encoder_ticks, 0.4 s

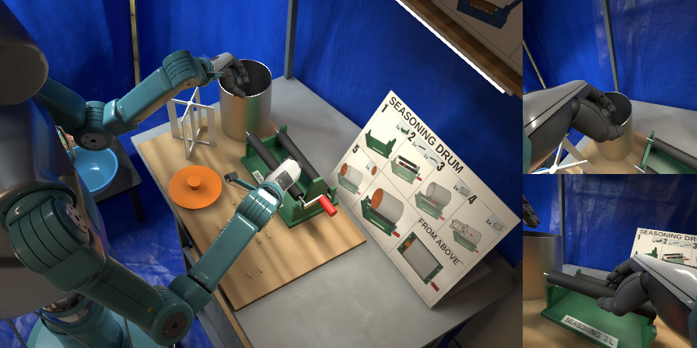R joints 24 19 -21 95 41 -41 22, 573 -106 122, 24 61 -75, 95 2 31, 21, tips 15 28 124, 22 63 125, 4 64 125. L joints 36 -12 -23 101 -33 -94 77, 584 94 229, 47 -26 -85, -57 -82 -7, 30, tips 15 -24 125, 21 -69 125, 4 -69 125. Torso joints 348. Base. Camera 101 -798 1234, 31 51 -80, 86 -50 1
2318,2267,1812,3125,2509,1582,2304,21,15,28,124,22,63,125,4,64,125,2458,1915,1786,3198,1671,976,2921,30,15,-24,125,21,-69,125,4,-69,125,348,0,0,2048

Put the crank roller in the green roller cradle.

2307,2237,1811,3081,2459,1623,2308,6,18,58,112,20,45,118,4,53,121,2457,1915,1786,3199,1671,976,2921,30,15,-24,124,21,-69,125,4,-68,125,348,0,0,2048
